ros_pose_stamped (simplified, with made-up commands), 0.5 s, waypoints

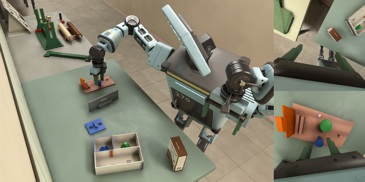R 300 -552 979, 0 -1 -100, -97 -25 0, 49. L 362 236 1263, 0 0 -100, 0 -100 0, 110. Base. Camera 972 374 1843, -57 -51 -64, -69 72 4
right_pose: {position: {x: 0.2999, y: -0.5525, z: 0.9793}, orientation: {x: 0.791, y: -0.612, z: 0.003, w: 0.004}}
right_gripper: {position: 0.0489}
left_pose: {position: {x: 0.3622, y: 0.2357, z: 1.2630}, orientation: {x: 1.000, y: 0.001, z: 0.001, w: 0.000}}
left_gripper: {position: 0.1100}
base: {forward: 0.0000, left: 0.0000, turn_left: 0.000}

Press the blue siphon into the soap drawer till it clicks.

right_pose: {position: {x: 0.3003, y: -0.5528, z: 0.9803}, orientation: {x: 0.791, y: -0.612, z: 0.003, w: 0.004}}
right_gripper: {position: 0.0000}
left_pose: {position: {x: 0.3622, y: 0.2362, z: 1.2635}, orientation: {x: 1.000, y: 0.001, z: 0.002, w: 0.000}}
base: {forward: -0.0001, left: 0.0000, turn_left: 0.000}
